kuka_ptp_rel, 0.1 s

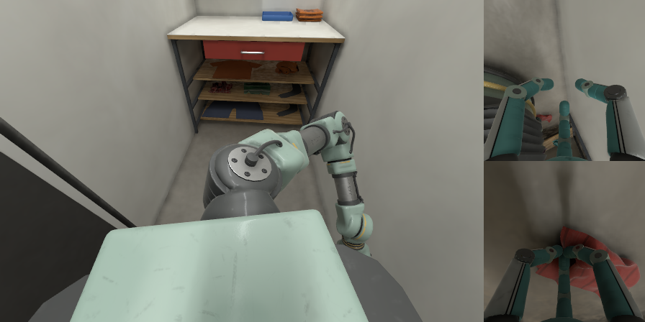R joints -14 22 -8 40 48 -28 32, 90 -431 14, 5 -5 -100, 67 -74 7, 1, tips 0 -11 144, 6 3 142, -6 3 142. L joints 75 41 -127 109 44 -39 -59, 434 156 350, 27 -32 -91, 96 21 21, 40, tips 0 28 147, 24 -14 146, -24 -14 146. Torso joints 15. Base. Head 84 48. Camera 31 79 1049, 7 66 -74, 99 -11 0

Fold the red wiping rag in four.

R: PTP_REL {A1 -0.90, A2 0.16, A3 0.56, A4 1.96, A5 -1.09, A6 -1.11, A7 1.66}
R: GRIP(17.2)
